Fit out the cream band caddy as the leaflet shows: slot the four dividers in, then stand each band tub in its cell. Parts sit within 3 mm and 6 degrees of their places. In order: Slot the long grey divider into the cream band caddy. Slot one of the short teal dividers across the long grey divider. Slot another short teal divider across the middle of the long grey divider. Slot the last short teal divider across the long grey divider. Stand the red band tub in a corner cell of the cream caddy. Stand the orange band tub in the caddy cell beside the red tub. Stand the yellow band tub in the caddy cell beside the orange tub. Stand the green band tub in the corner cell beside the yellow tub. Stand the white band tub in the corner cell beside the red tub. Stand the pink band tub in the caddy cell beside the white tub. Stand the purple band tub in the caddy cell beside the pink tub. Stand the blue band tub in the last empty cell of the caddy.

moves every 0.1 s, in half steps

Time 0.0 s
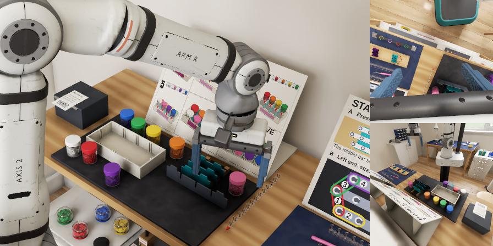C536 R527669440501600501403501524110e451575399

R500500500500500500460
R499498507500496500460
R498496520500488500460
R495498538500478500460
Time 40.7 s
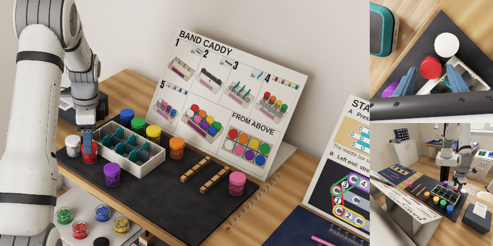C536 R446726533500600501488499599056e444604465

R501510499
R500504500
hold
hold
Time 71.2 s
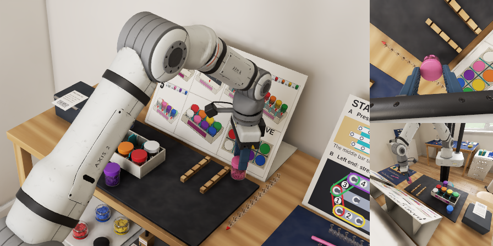C536 R544713508500600501488499599041e491607449

R465468517
R441488532
R420492543
R410490548
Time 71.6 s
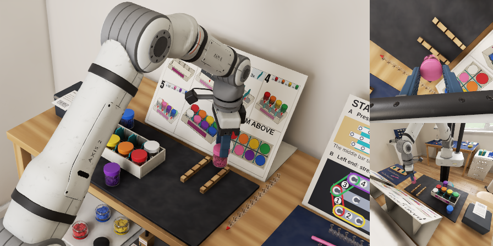C536 R530710515500600500488500599041e484603450

R410492548
R410496548
R409498549
R407498548
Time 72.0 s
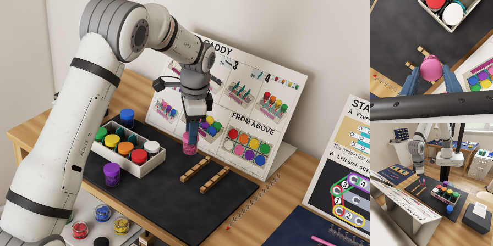C536 R511709525500600500488500599041e475602454

R409500546
R411502546
R410504548
R410506548
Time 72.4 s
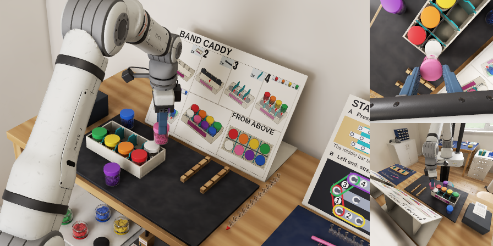C536 R492710535500600500488500599041e466603459

R413508545
R431510537
R452510526
R477506514
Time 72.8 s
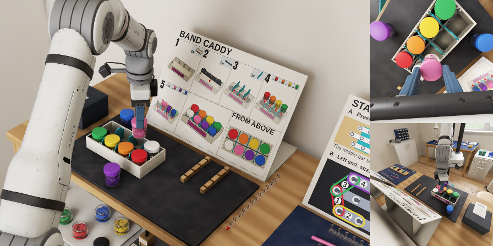C536 R479712542500600501488499599041e460605464

hold
hold
hold
R499510499
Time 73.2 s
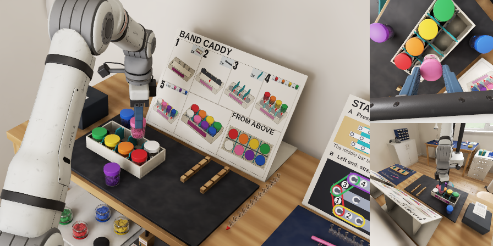C536 R478712542500600501488499599041e459606465

R499522499
R499536499
R500542500
R500544500
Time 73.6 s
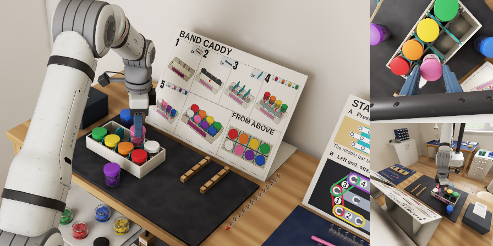C536 R478719542500600501488499599041e460608467

R500544500
R500534500
R500522500500500500510
R500508500501500499505
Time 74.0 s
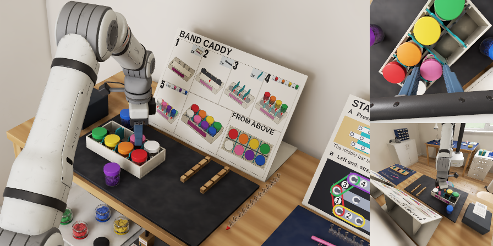C536 R478726542500600501488499599047e461612470

hold
hold
hold
hold
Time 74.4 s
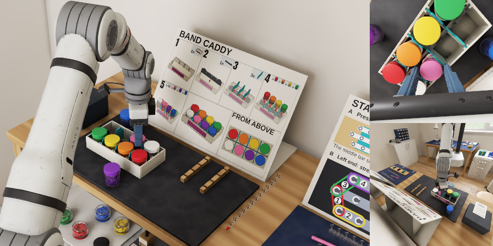C536 R478726542500600501488499599046e461612470

R500484500
R498470496500500500509
R492466482
R481474461
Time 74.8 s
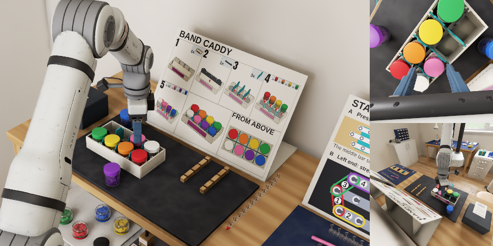C536 R477721540500600501488499599055e460608467

R469482433
R457488411
R452494399
R453502403
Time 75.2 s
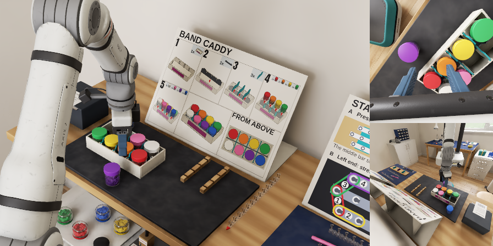C536 R468719521500600502488499599055e455597457

R463512422499500501500
R475516447
R487512472
R495504490
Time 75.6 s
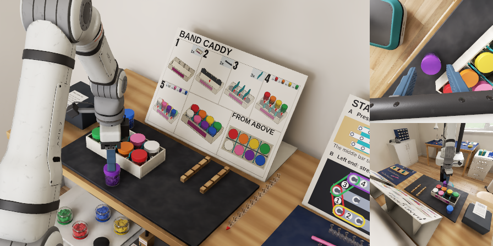C536 R464722512500600501488499599055e453593451

hold
hold
R500514500
R500528500
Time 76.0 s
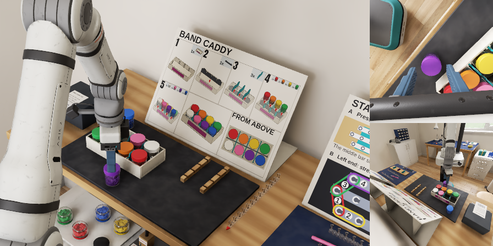C536 R464724512500600501488499599055e453594452

R501530501
R501520501500500500476
R500510500
R500504500
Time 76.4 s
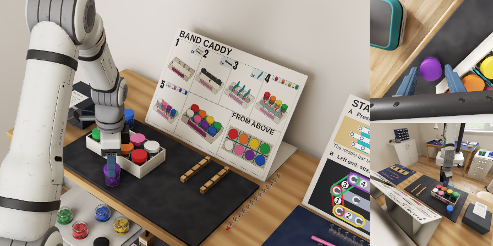C536 R464728512500600501488499599044e453596455

hold
hold
hold
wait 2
R501478499
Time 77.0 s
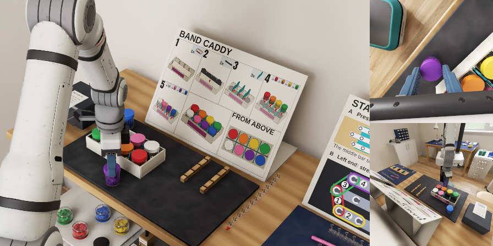C536 R464727512500600501488499599041e453596455

R501454499
R499428499
R499418501
R502436515
